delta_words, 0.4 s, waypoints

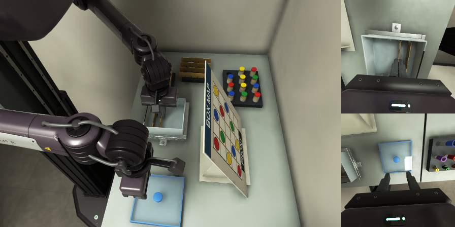R -95 566 203, 0 100 0, -11 0 -99, 46. L -65 662 485, 0 100 0, -99 0 11, 0. Base. Camera 708, -4 80 59, 100 5 0

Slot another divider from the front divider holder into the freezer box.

R right 0 L down 1 tipaway 0 open 16 B500500500
